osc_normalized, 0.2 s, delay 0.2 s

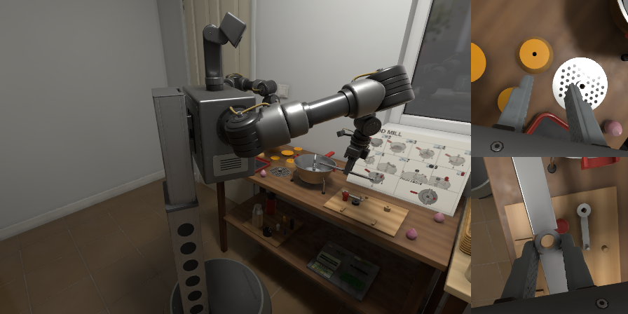R 559 -149 162, -8 15 -99, 88 48 0, 25. L 498 281 174, 29 -25 -93, -64 -77 0, 34. Base. Camera -154 -835 623, 28 87 -41, 95 -32 -2

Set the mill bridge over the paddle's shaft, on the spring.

[-0.028, 0.290, 0.082, -0.004, 0.001, -0.017, 0.77, 0.000, 0.000, 0.000, 0.000, 0.000, 0.000, 0.37, 0.000, 0.000, 0.000]
